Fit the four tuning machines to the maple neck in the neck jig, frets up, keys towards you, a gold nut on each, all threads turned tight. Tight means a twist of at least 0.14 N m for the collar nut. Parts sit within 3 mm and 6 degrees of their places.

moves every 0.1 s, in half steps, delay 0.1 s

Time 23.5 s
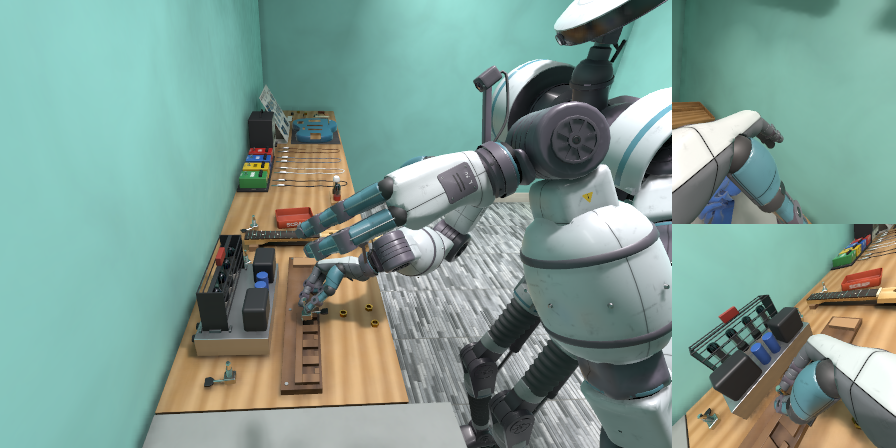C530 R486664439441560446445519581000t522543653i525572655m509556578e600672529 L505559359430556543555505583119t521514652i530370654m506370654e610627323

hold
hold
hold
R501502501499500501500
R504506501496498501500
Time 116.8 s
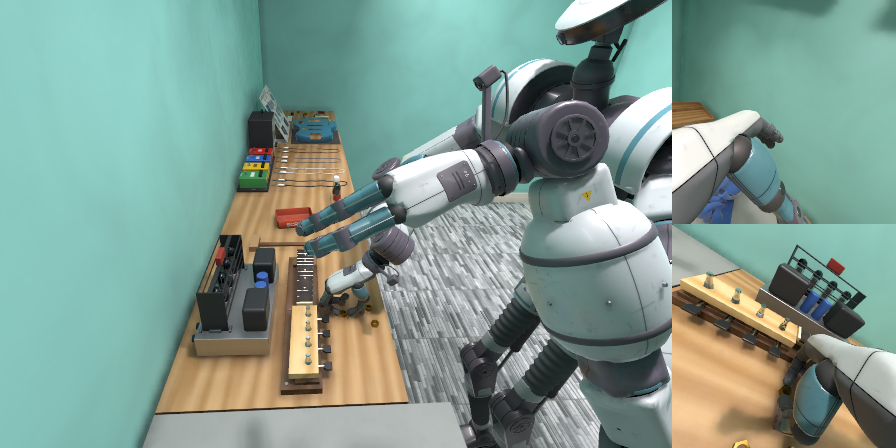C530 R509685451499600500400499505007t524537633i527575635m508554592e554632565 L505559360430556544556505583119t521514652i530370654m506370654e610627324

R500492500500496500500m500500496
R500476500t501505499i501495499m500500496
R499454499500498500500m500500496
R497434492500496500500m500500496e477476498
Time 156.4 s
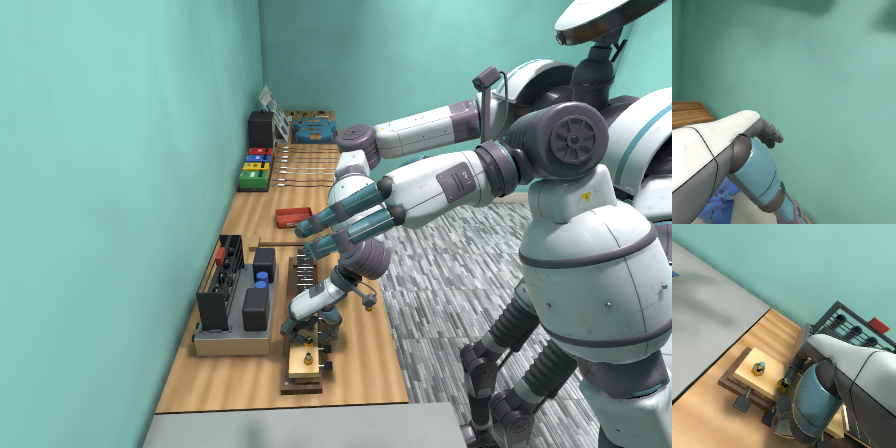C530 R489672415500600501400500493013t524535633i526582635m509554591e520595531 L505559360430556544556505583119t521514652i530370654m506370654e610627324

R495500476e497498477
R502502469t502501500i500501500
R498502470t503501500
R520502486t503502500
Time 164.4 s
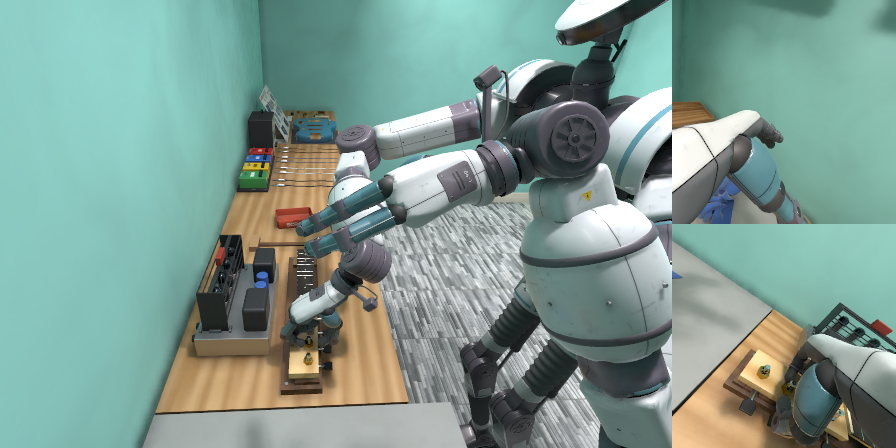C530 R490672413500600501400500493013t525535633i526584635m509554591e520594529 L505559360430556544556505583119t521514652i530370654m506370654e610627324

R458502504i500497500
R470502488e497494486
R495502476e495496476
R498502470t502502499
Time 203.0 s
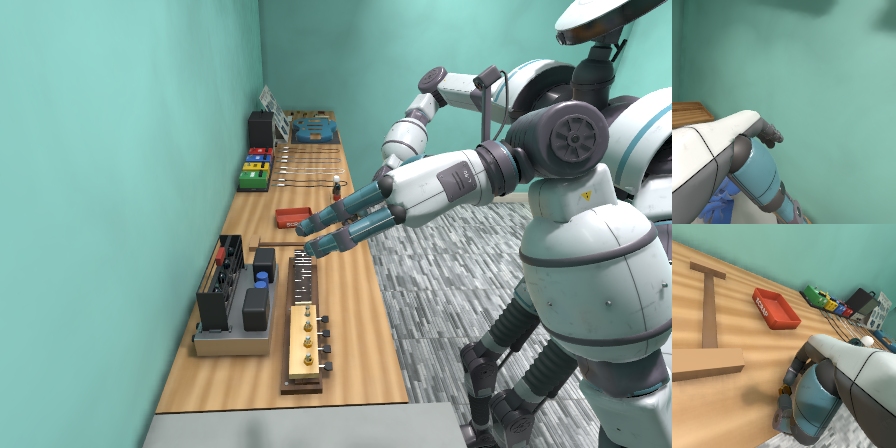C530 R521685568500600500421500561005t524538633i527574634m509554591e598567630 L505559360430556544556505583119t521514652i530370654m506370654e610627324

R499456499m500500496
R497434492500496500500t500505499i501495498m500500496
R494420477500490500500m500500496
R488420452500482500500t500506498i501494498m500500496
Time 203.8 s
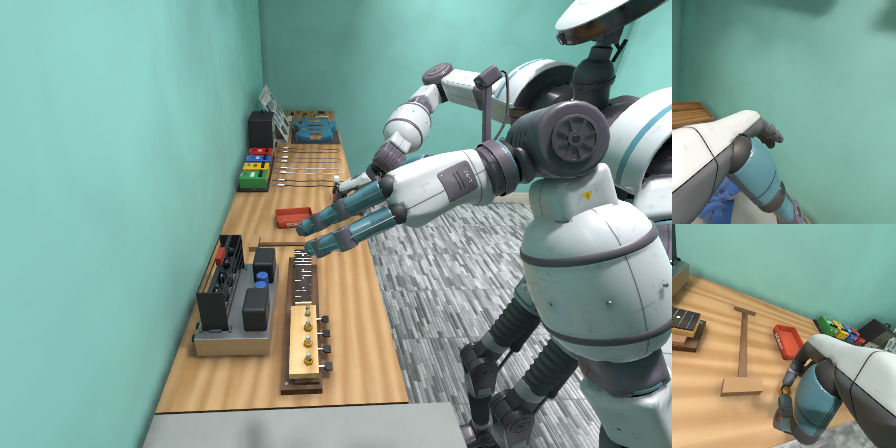C530 R516661551499600501409499542004t524539633i527573635m509554581e600563631 L505559360430556544556505583119t521514652i530370654m506370654e610627324

R474494400497462500500
R476500401500462500500e433518474
R474500400499462501500
R473498401497464500500
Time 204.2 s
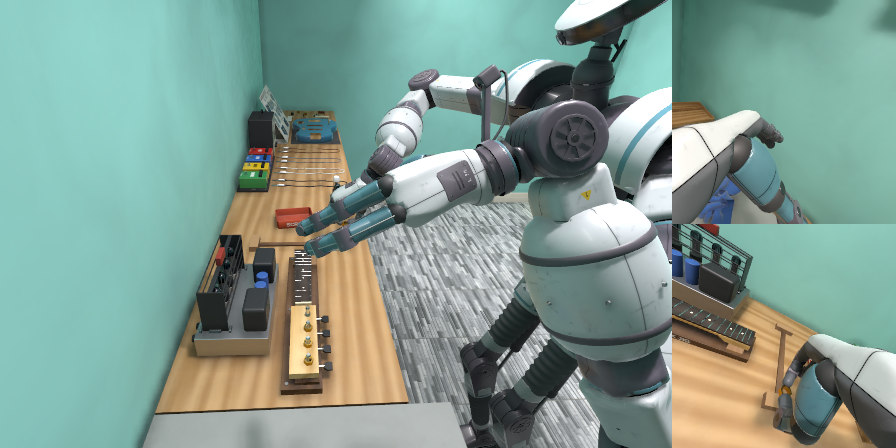C530 R510660529499600501401499514005t524539633i527573636m509555580e587568626 L505559360430556544556505583119t521514652i530370654m506370654e610627324

R476502401499464499500
R476502401497462500500
R476500401497462500500
R473500401499464501500e433512455
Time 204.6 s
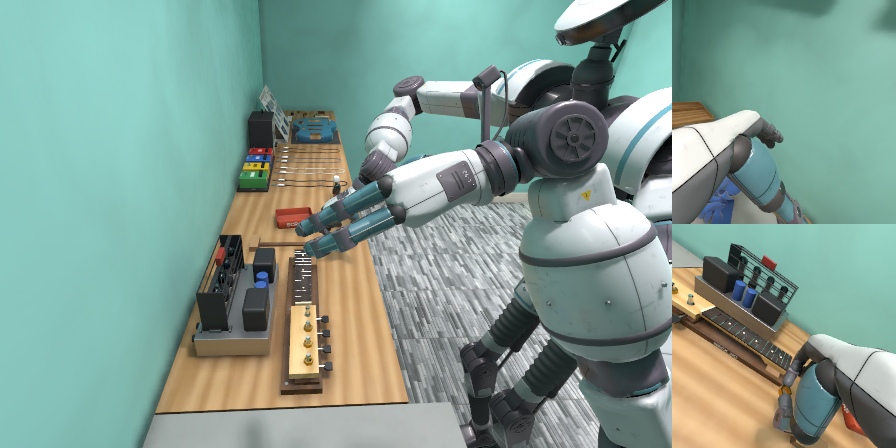C530 R505660508500600500401500486005t524539633i527573636m509555580e572573618 L505559360430556544556505583119t521514652i530370654m506370654e610627324

R474500400499462501500
R473500401497462500500
R474500403499464499500
R474498403497464500500e437506439
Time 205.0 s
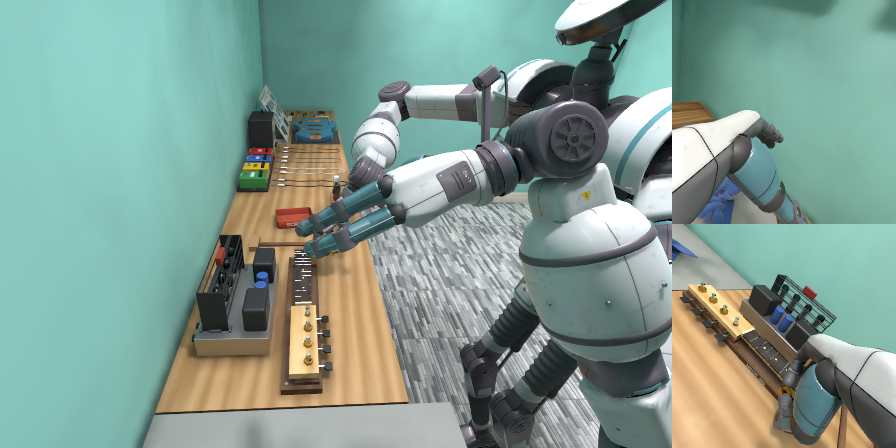C530 R499660486500600500409500459005t524539633i527573636m509555580e558576607 L505559360430556544555505583119t521514652i530370654m506370654e610627324

R476500401497462500500e437498436
R474500400497462500500e438496432
R474500400499462501500e439496428
R473500401499464501500e441494426
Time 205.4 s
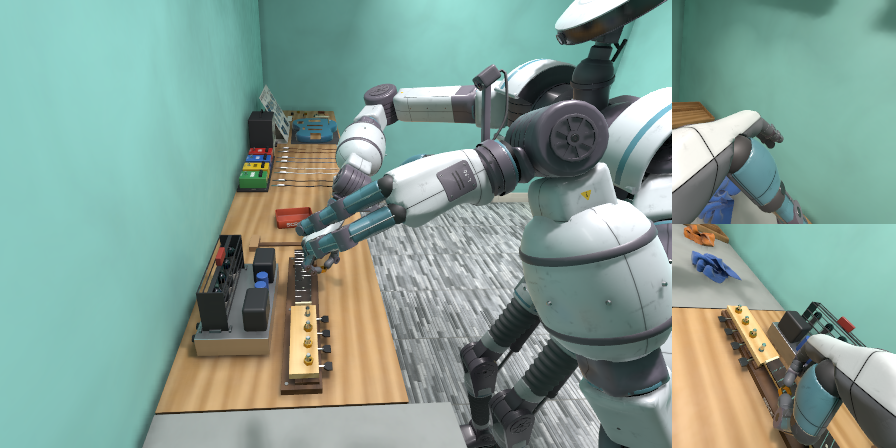C530 R493660465500600500424500435005t524539633i527573636m509555580e543576593 L505559360430556544555505583119t521514652i530370654m506370654e610627324

R474500403499464499500
R476500404499464499500
R476502410497466500500
R483518439499476501500
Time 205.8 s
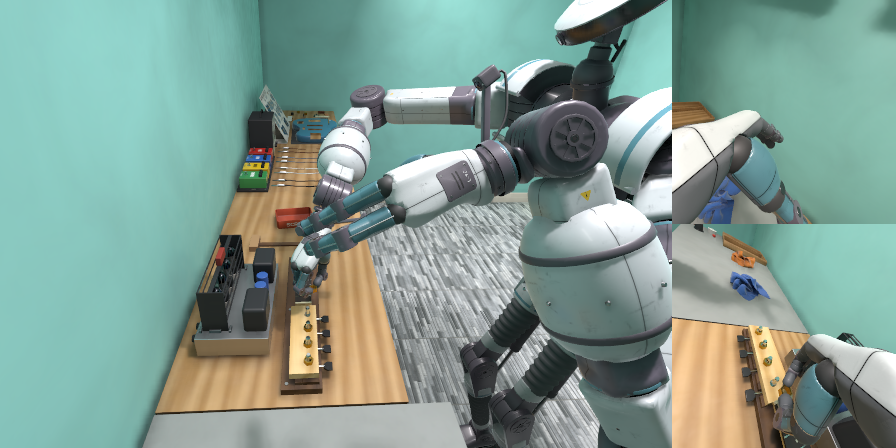C530 R488660443500600500444500417005t524539633i527573636m509555580e531574575 L505559360430556544555505583119t521514652i530370654m506370654e610627324

R492534470499488501500e484510465
R498528490
hold
hold
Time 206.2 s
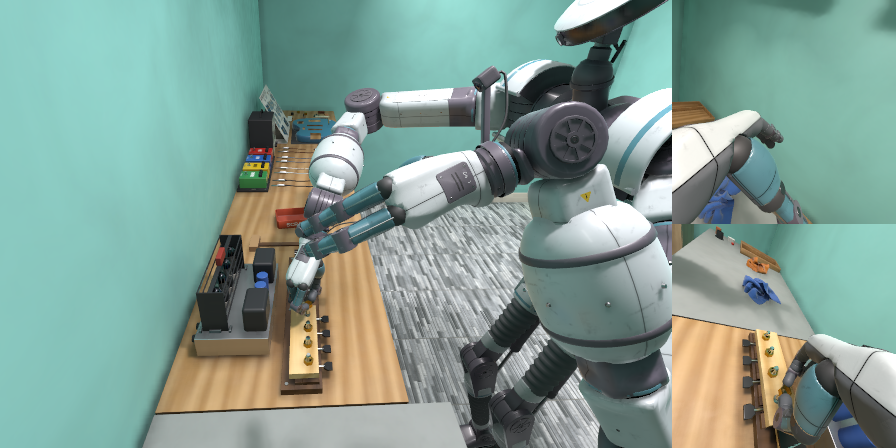C530 R486665437500600500452500413005t524539633i527573636m509555580e526575566 L505559360430556544556505583119t521514652i530370654m506370654e610627324

Rt501505499i501494497m500501499
hold
hold
hold
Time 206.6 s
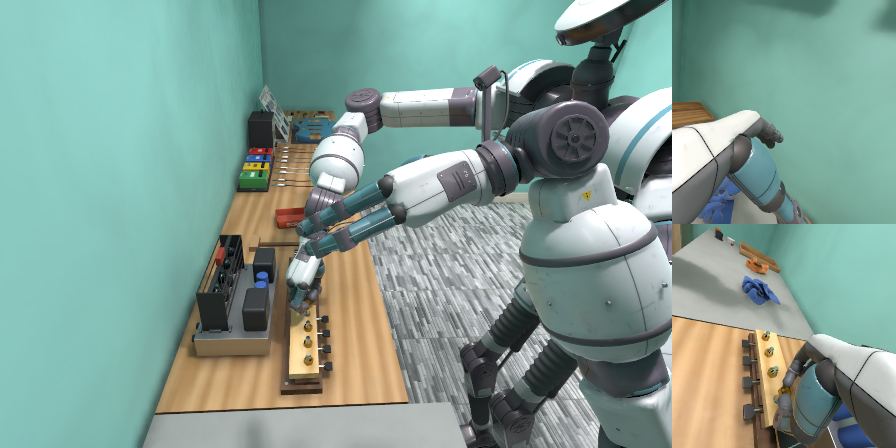C530 R486664437500600499451499413005t524539633i527573635m509556579e526575566 L505559360430556544556505583119t521514652i530370654m506370654e610627324

hold
R500502500
R499504501503500500500
R499508501
R499510499
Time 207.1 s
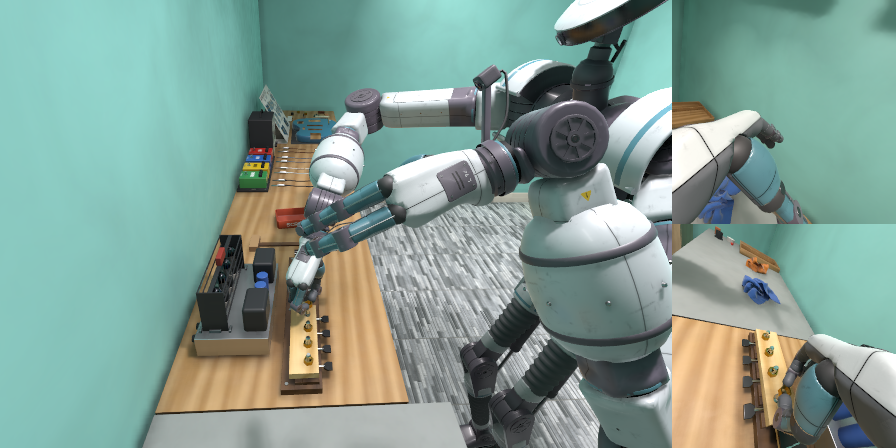C530 R486665437500600500451500413005t524539634i527573635m509556579e526576566 L505559360430556544556505583119t521514652i530370654m506370654e610627324

R500512500
R500510500
R500512500
R500512500
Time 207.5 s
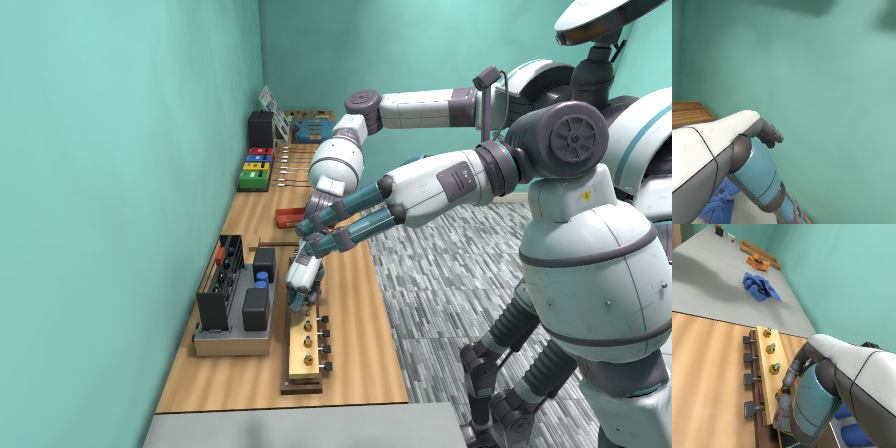C530 R486667437500600501451500413005t524539634i527573635m509556579e526577566 L505559360430556544556505583119t521514652i530370654m506370654e610627324

R500512500
R500512500
R500510500
R500508500
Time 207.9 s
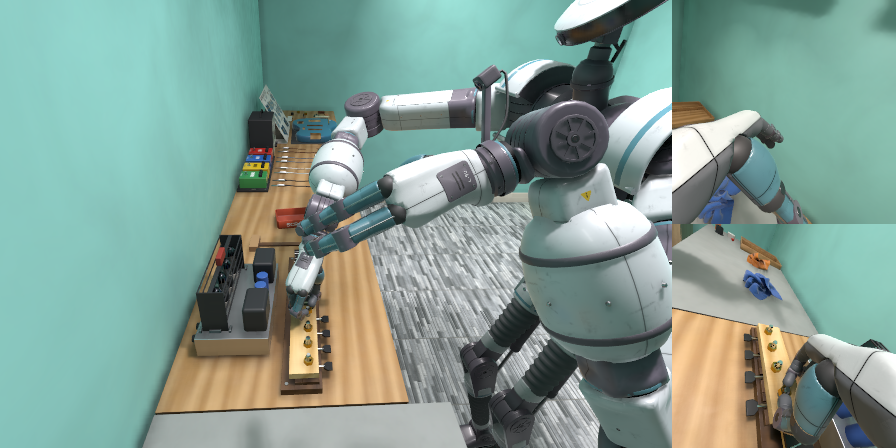C530 R485670437500600500451500413005t524539634i527573635m509556579e526578565 L505559360430556544556505583119t521514652i530370654m506370654e610627324

R500506500
R500506500
R500504500
hold
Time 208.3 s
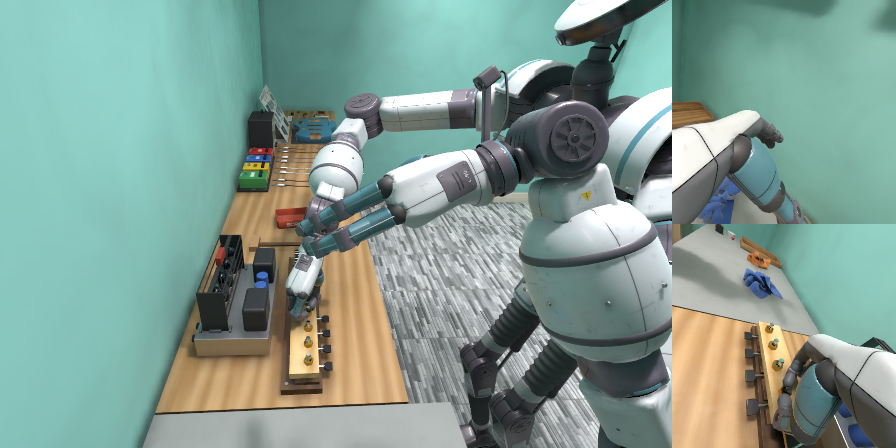C530 R485671437500600500451500413005t524539634i527573635m509556579e526579565 L505559360430556544556505583119t521514652i530370654m506370654e610627324

hold
hold
R503504500500516500500
R504504501500536500500
R503504503501558501500e511546500
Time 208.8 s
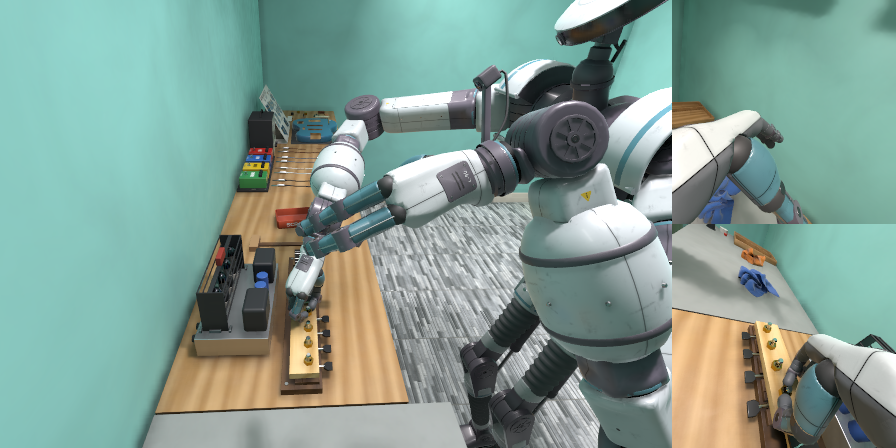C530 R486671437500600500444500417006t524539634i527573635m509556579e526580565 L505559360430556544556505583119t521514652i530370654m506370654e610627324

R503504503501574501500
R503504503501586501500e504560467
R503504503501592501500
R504504501501580501500e493546444
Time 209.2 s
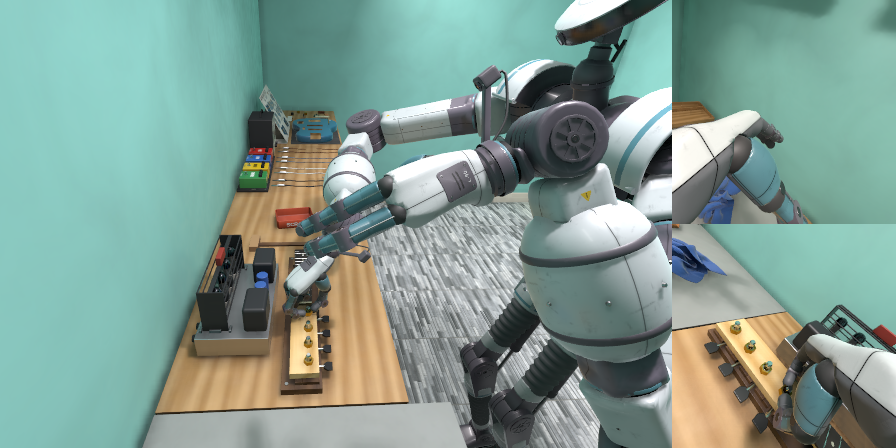C530 R486671438501600500409501460005t524539633i527574635m509556579e528591563 L505559360430556544556505583119t521514652i530370654m506370654e610627324

R503504500503562503500
R503504500503534503500
hold
R501504501503502500500
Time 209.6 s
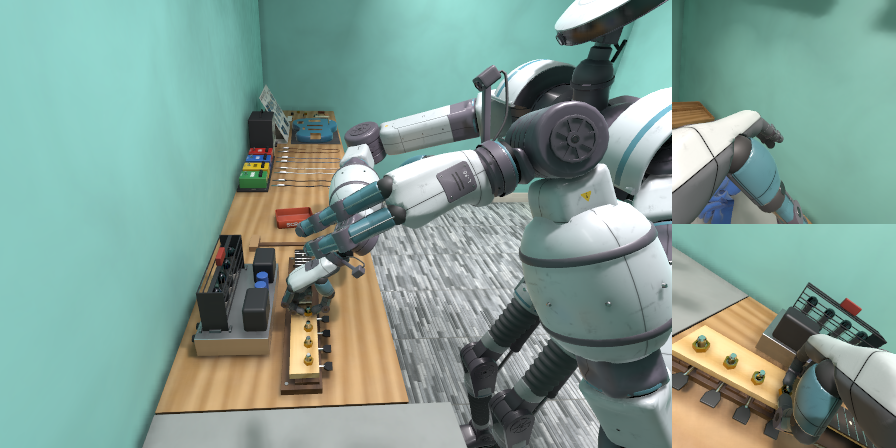C530 R486671438500600500400500496005t524539633i527574635m509556579e527599554 L505559360430556544556505583119t521514652i530370654m506370654e610627324

hold
hold
R500500500500500500500
hold
hold
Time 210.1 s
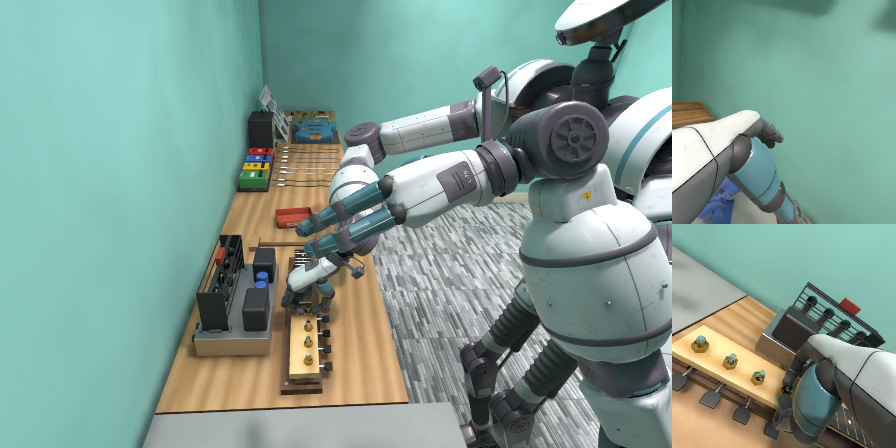C530 R486671438500600500400500496005t524539633i527574635m509556579e527599553 L505559360430556544556505583119t521514652i530370654m506370654e610627324

hold
R500502500500498500500t501504498i501495497
R501504499500496500500t500502499i500498499
R501504499500494500500t500499500i500501500
R504504499
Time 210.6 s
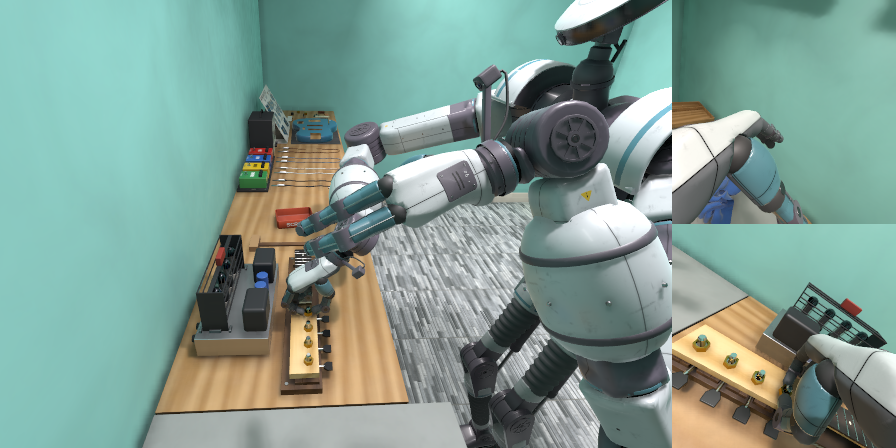C530 R486672438500600500400500494006t524539633i527574635m509556579e527599553 L505559360430556544556505583119t521514652i530370654m506370654e610627324

R517502491500498500500t500499500i500501500
R529502484t500499500
R521502495t500497500i500501499
R504504513t500495500i500504499m500499503
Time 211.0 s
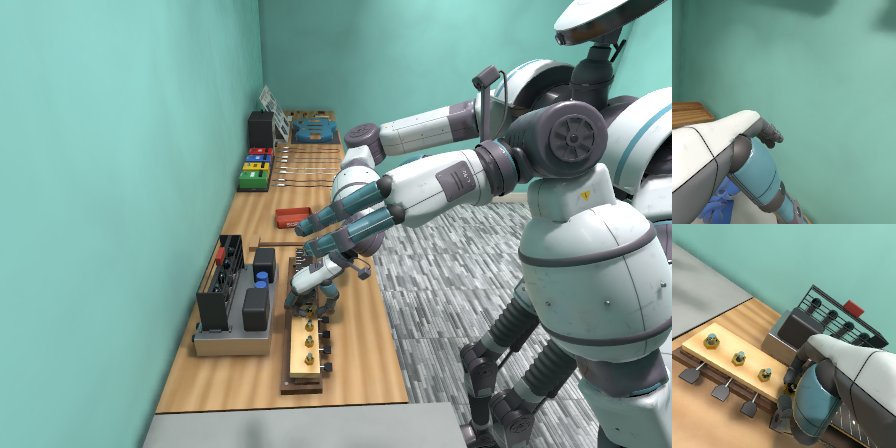C530 R489671436499600500400499493009t524538633i526579636m509556579e527600553 L505559360430556544556505583119t521514652i530370654m506370654e610627324

R502504527t500497500m500498508
R502502530t500499500i499503499m500498509e505490524
R479502519m500499509
R456502502i499498500m500500506
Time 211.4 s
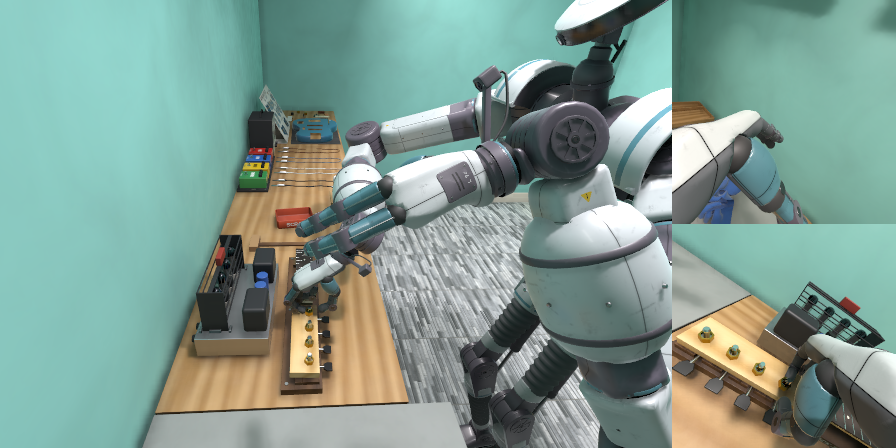C530 R489672440500600501400500493014t524534633i526584635m509554587e528599556 L505559360430556544556505583119t521514652i530370654m506370654e610627324

R467500485i500498500
R494500475m500501502
R501500470t501502500i500499500
R498500473
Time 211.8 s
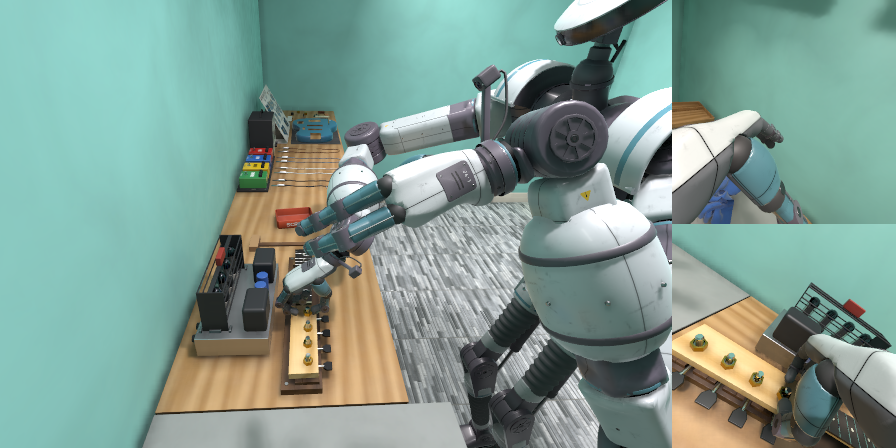C530 R484672437500600500400500493015t523533634i526582635m509554592e527599554 L505559360430556544556505583119t521514652i530370654m506370654e610627324

R521500487t502503499e496498487
R545500502t502503499
R531500516
R509502522t500499500m500499501
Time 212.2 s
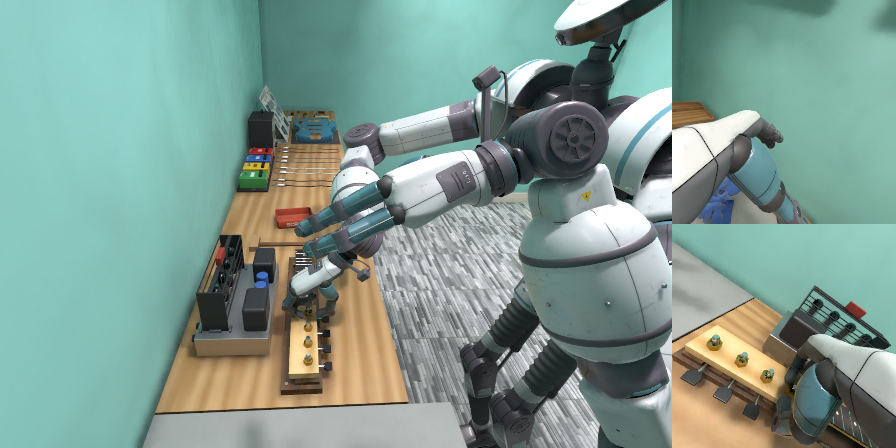C530 R489672435499600500400499493013t525535633i526583635m509555592e527599552 L505559360430556544556505583119t521514652i530370654m506370654e610627324

R502504527t499499500i500498500
R502504527
R479502516i500496499
R458502501i500496499e494490494
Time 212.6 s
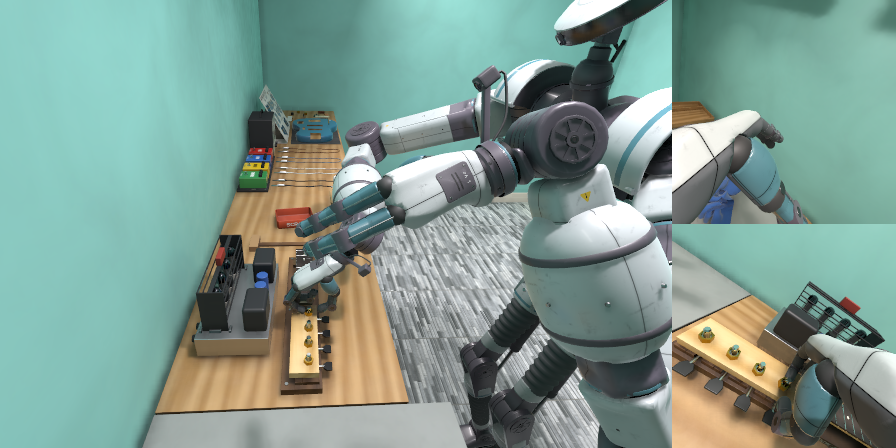C530 R489672440500600500400500493014t524535633i525584636m509554593e528599556 L505559360430556544556505583119t521514652i530370654m506370654e610627324

R470500488
R495500476i500501500
R499500472i500501500
R498500473t502502500
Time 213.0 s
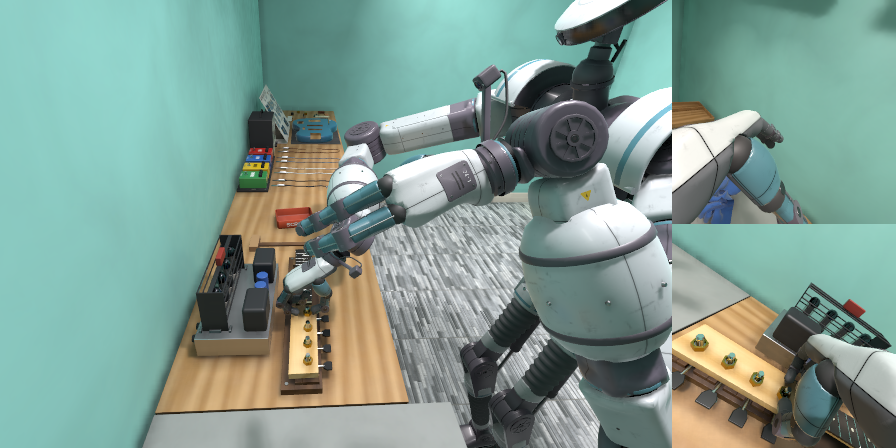C530 R485672437500600500400500493014t523533633i526581635m509554593e527598554 L505559360430556544556505583119t521514652i530370654m506370654e610627324

R521500487
R545500502e503502506
R531500516
R509504522
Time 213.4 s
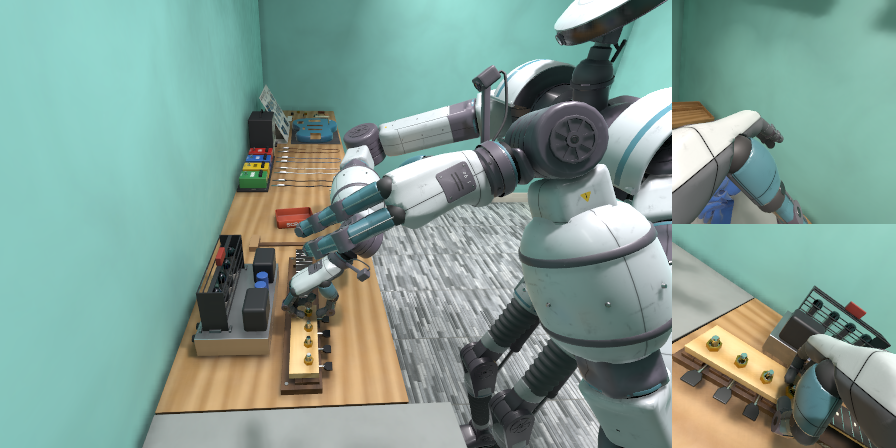C530 R489672435500600500400500493013t524535633i526582635m509554593e527599552 L505559360430556544556505583119t521514652i530370654m506370654e610627324

R501504528
R502504527i500497500
R479502516
R456502502i500496499
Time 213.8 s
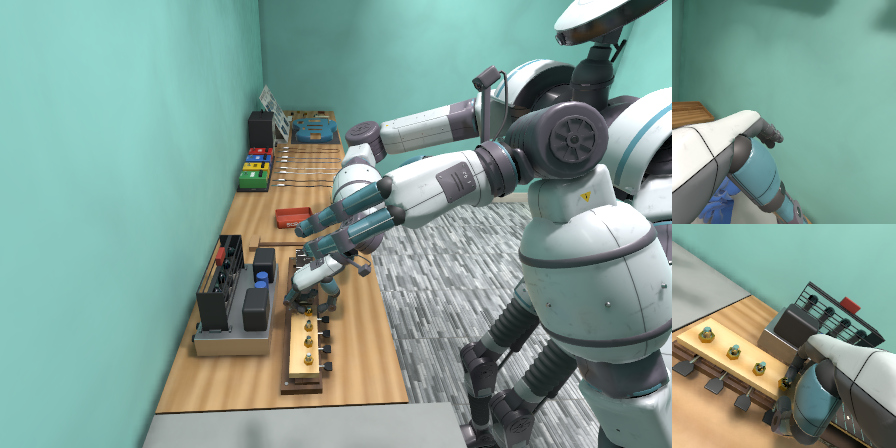C530 R489672440500600500400500493013t524535633i526584636m509554593e528599556 L505559360430556544556505583119t521514652i530370654m506370654e610627324

R470500488e491492483
R495500476i500499500
R501500470t501501500i500501500
R498500473
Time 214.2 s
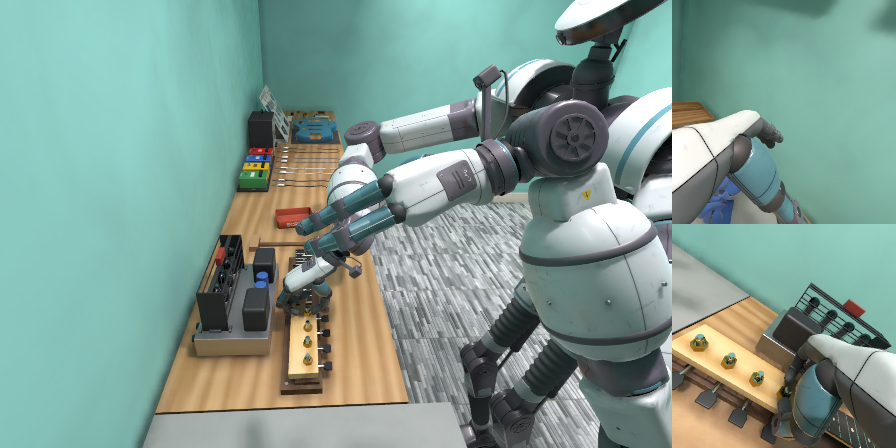C530 R484672437500600500400500493013t523533634i526581635m509554593e527598554 L505559360430556544556505583119t521514652i530370654m506370654e610627324

R520498486i500501500
R544500503t501502499
R533500518
R509502522e503494520
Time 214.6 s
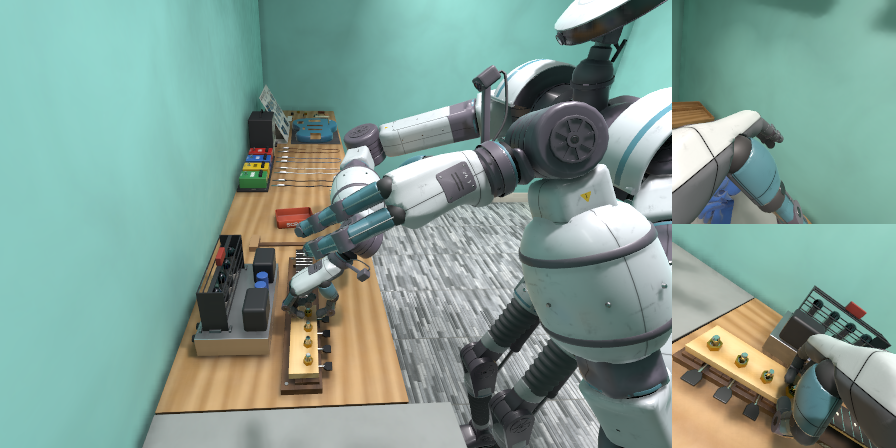C530 R489672435499600500400499493013t524535633i526583635m509554593e527600552 L505559360430556544556505583119t521514652i530370654m506370654e610627324

R502504527
R508504527i500497499
R507502518i500496499
Rt499500500i500495499
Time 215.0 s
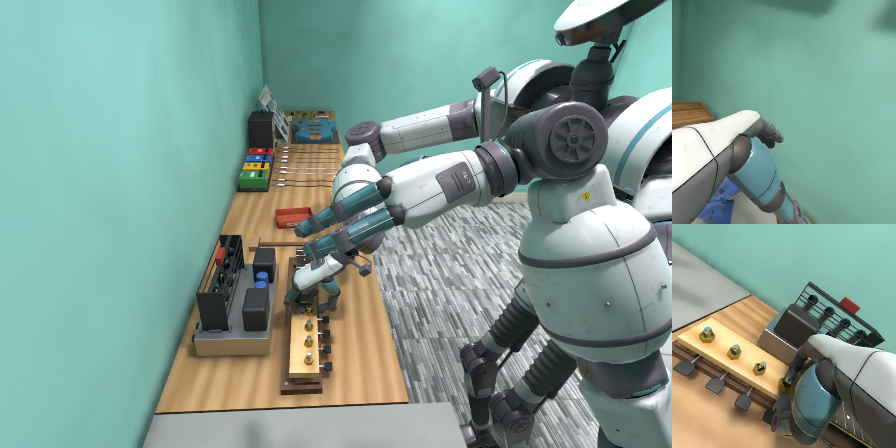C530 R490672440499600500400499493014t525535633i526585636m509554593e528599556 L505559360430556544556505583119t521514652i530370654m506370654e610627324

hold
Ri501495499
hold
R493502499i500495499
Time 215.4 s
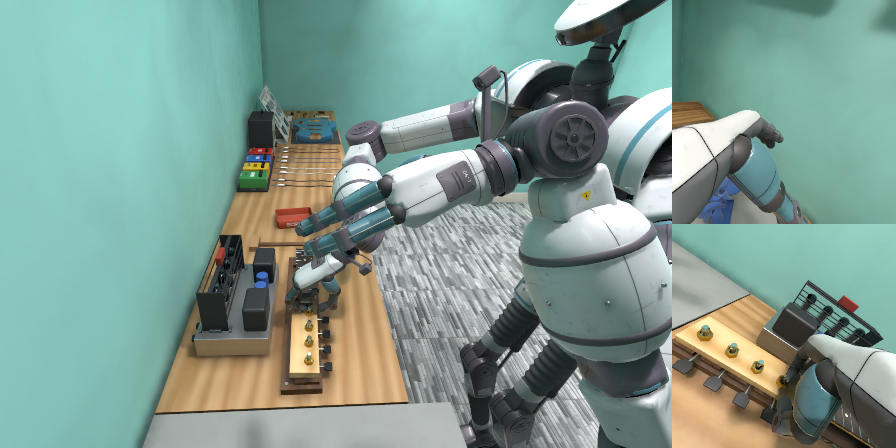C530 R490672441500600500400500493013t524535633i525583636m509554593e528599557 L505559360430556544556505583119t521514652i530370654m506370654e610627324

R467502496
R456500491i500496499
R477498483i500500499e491494480
R501500476i500502500
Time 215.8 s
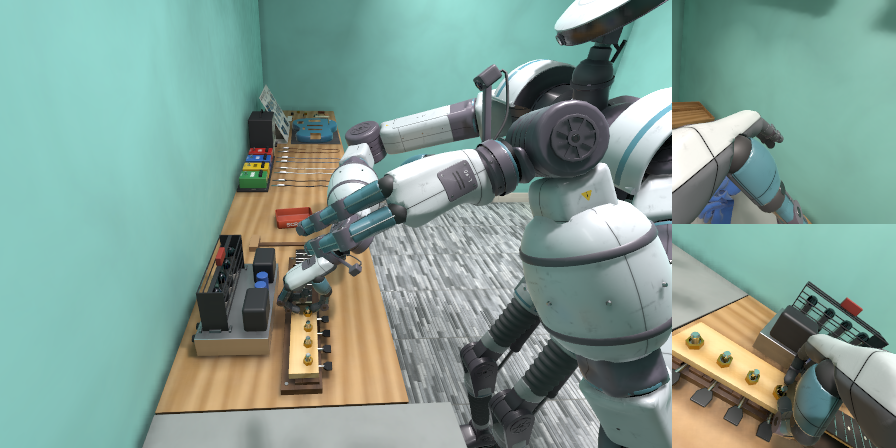C530 R484672439500600501400500493012t523534633i526579635m509554593e528599555 L505559360430556544556505583119t521514652i530370654m506370654e610627324

R498502470t502501500i499503501
R501502476t503501500
R528500491
R544500506t501501499
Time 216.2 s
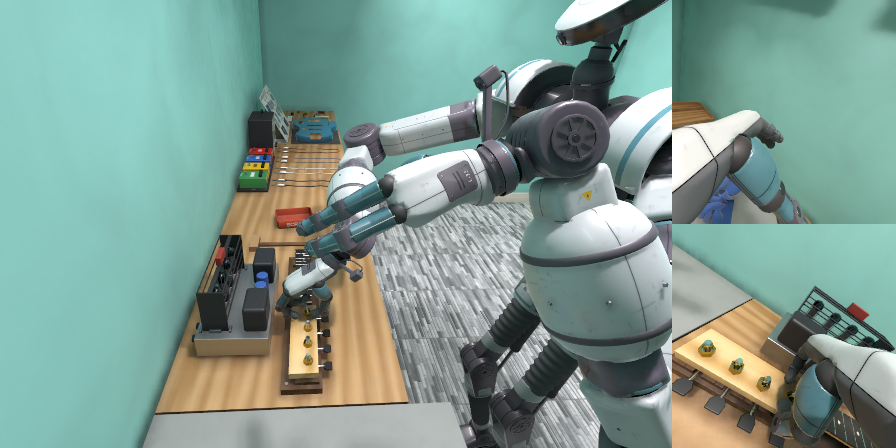C530 R485672434500600500400500493013t524534634i526581635m509554593e526599551 L505559360430556544556505583119t521514652i530370654m506370654e610627324

R526502519e505496518
R505502524t499500500
R502504530i500498499
R496504524i501497499
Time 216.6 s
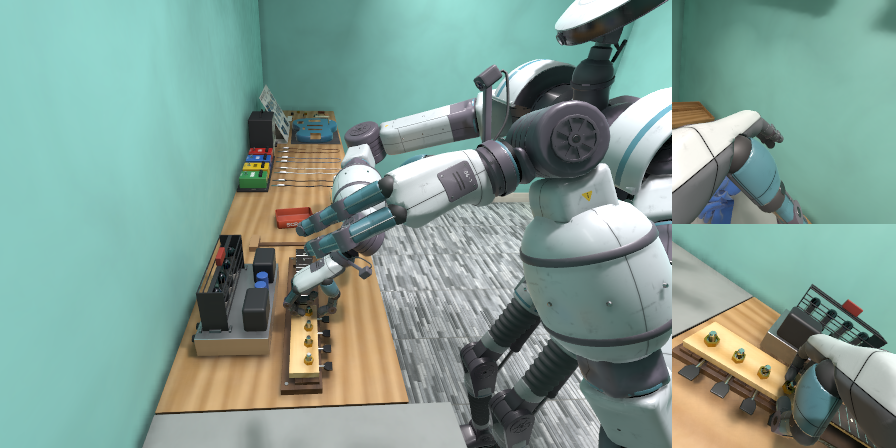C530 R489671437499600500400499493014t525535633i525584636m509554593e527599554 L505559360430556544556505583119t521514652i530370654m506370654e610627324

R471502513i501496499
R459500496i501496499
R477500483
R498500473i499500500
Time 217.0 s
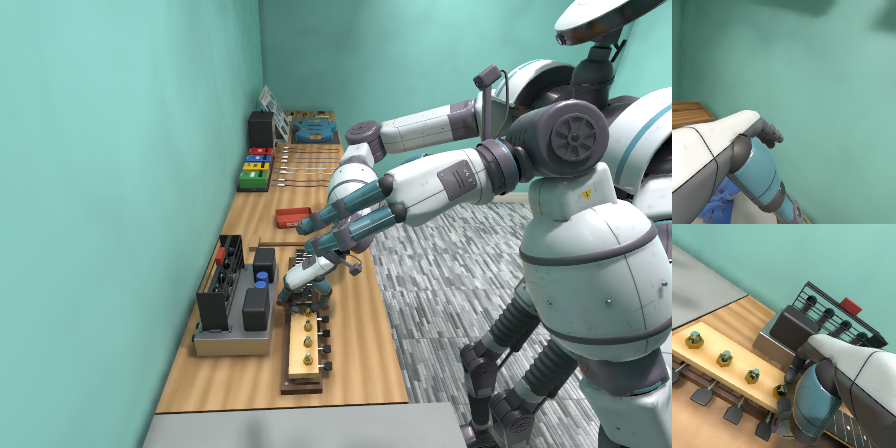C530 R484672440500600500400500493014t523533634i526581635m509554593e528598556 L505559360430556544556505583119t521514652i530370654m506370654e610627324

R498500470e490498470
R504500476t502503499
R531500491t502503499i500501500
R543502508
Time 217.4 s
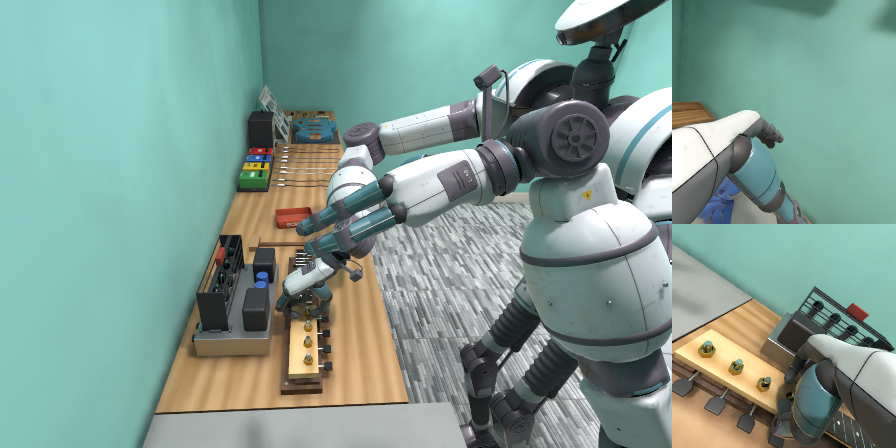C530 R485672434500600500400500493013t524534634i526581635m509554593e526598551 L505559360430556544556505583119t521514652i530370654m506370654e610627324

R523502519t500501500
R505504524t500499500
R503504528
R498504526e503490520
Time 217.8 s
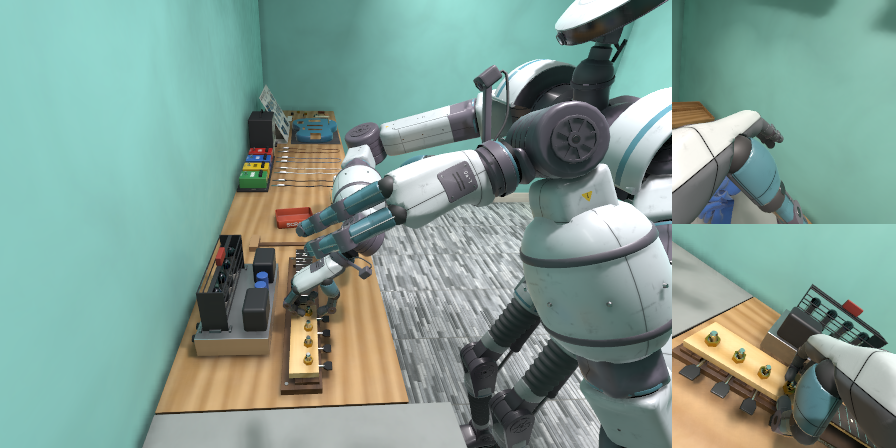C530 R489672438499600500400499493014t524535633i526585636m509554593e528599554 L505559360430556544556505583119t521514652i530370654m506370654e610627324

R471502513i500496499
R458500498i500496499
R476498482i500498500
R498500473i500500501
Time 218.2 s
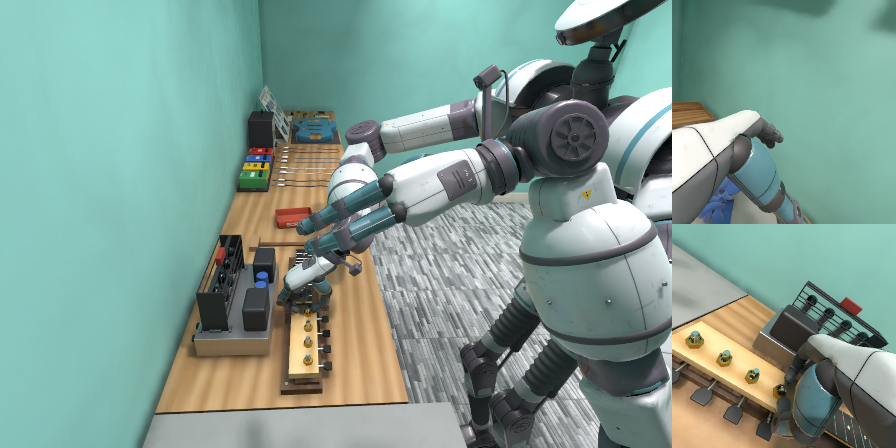C530 R484672440500600501400500493014t524533634i526581635m509554593e528598556 L505559360430556544556505583119t521514652i530370654m506370654e610627324

R498502470i500501500
R502500477t501502499i500501500
R531500491e497500494
R545500508t500502499
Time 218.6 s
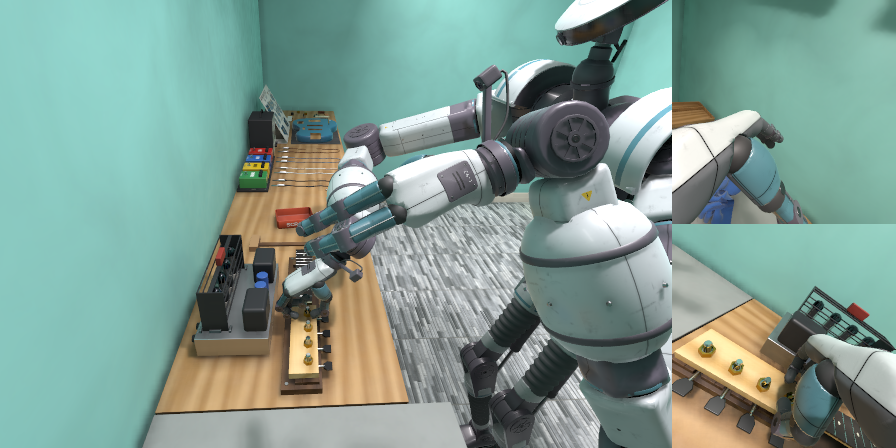C530 R485672434500600500400500493013t524534633i526581635m509554593e526599551 L505559360430556544556505583119t521514652i530370654m506370654e610627324

R526502519t500501500
R503504523
R501504528t500500501
R498502526i500496499
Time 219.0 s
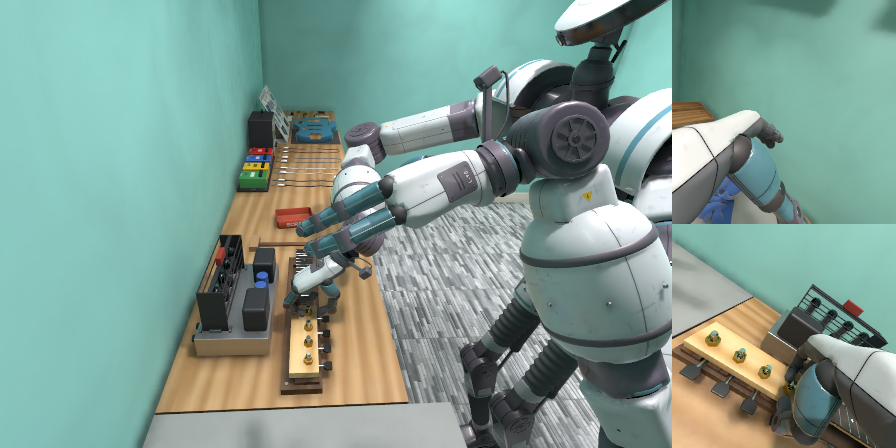C530 R489672438499600501400499493014t524535633i526585636m509554593e527599554 L505559360430556544556505583119t521514652i530370654m506370654e610627324

R471502513
R458502498i500496499e493490490
R477500483i500499500
R498498473t500500499i500501500
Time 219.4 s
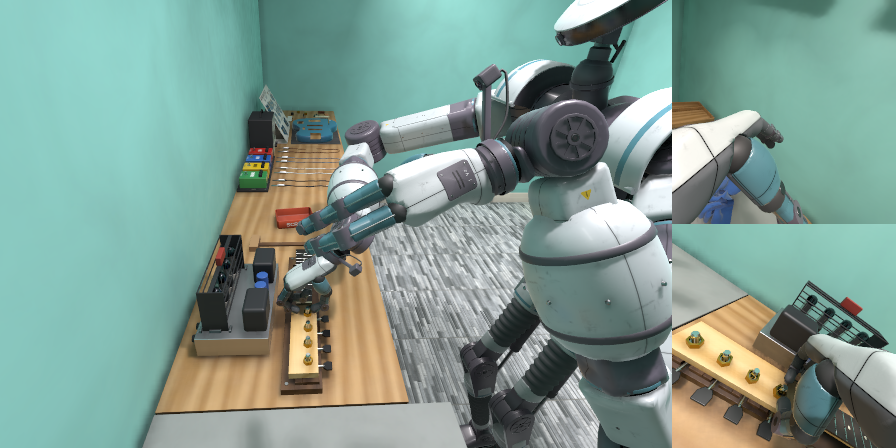C530 R484672440500600501400500493013t524534634i526581635m509554593e527598555 L505559360430556544556505583119t521514652i530370654m506370654e610627324

R498502470
R502500477t502502499
R531500491
R544500506t501502499
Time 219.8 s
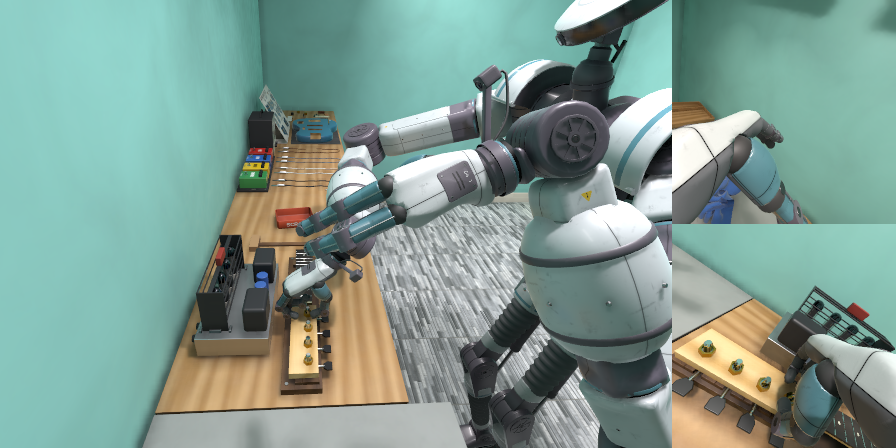C530 R485672434500600500400500493013t524534633i526582635m509554593e526599551 L505559360430556544556505583119t521514652i530370654m506370654e610627324

R526502519t500501500e506496517
R505504524t499500500
R501504528
R508504527i500497499
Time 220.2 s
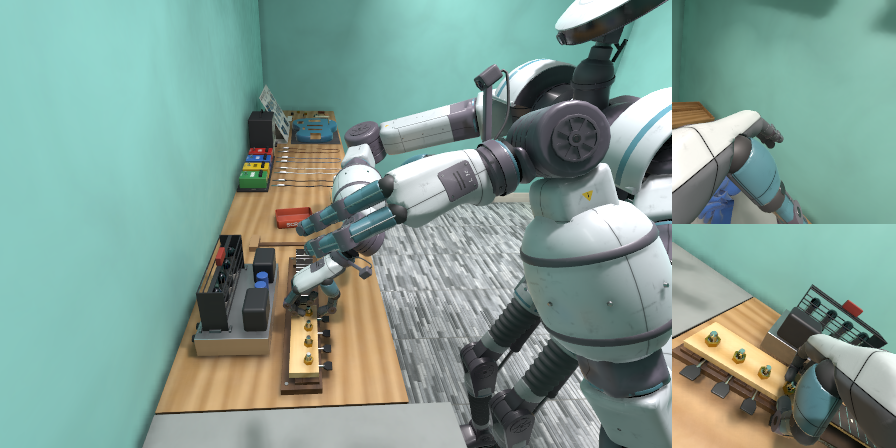C530 R489672438499600500400499493014t524535633i526585636m509554593e527598554 L505559360430556544556505583119t521514652i530370654m506370654e610627324

Ri500496499
Ri500495499
hold
Ri500495499
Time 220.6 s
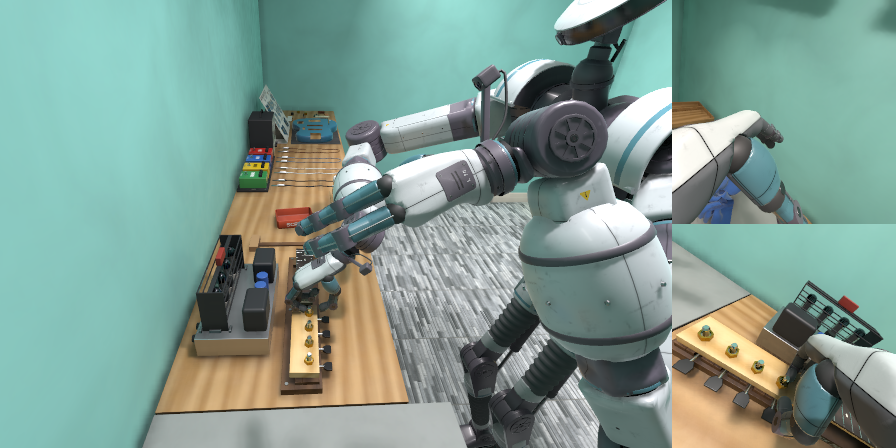C530 R490672441499600500400500493014t524535633i525584636m509554593e528598557 L505559360430556544556505583119t521514652i530370654m506370654e610627324

Ri500495499
R487502499
R462504496i500495499
R457502489i500496499
